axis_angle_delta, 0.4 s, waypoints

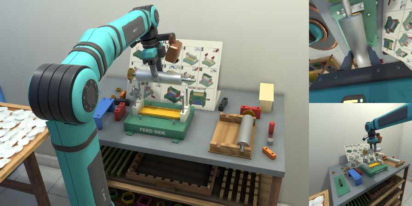R 548 -191 217, -5 -16 -99, 94 -34 1, 43. Base. Camera -545 -185 737, 86 1 -50, -2 -100 -5

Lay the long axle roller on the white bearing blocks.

position: 0.0 0.0 -6.5; rotation: 0.35 0.92 -0.19 0.5; gripper: 3.3
base: 0.0 0.0 0.0
